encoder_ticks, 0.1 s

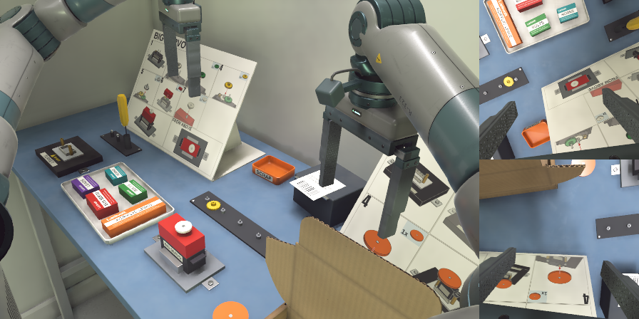R joints 99 3 -72 79 -85 110 -102, 599 73 197, -1 0 -100, 0 100 0, 128. L joints 124 72 -96 94 103 -116 24, 501 546 245, -1 0 -100, 0 100 0, 128. Torso joints 555. Base. Camera 216 -308 583, 38 76 -52, 90 -45 0
3169,2085,1232,2949,1083,3298,891,128,3464,2871,954,3122,3221,732,2327,128,555,0,0,2048

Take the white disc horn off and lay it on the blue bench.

3168,2082,1229,2937,1079,3296,881,128,3459,2866,952,3112,3218,737,2320,128,555,-25,-5,2048
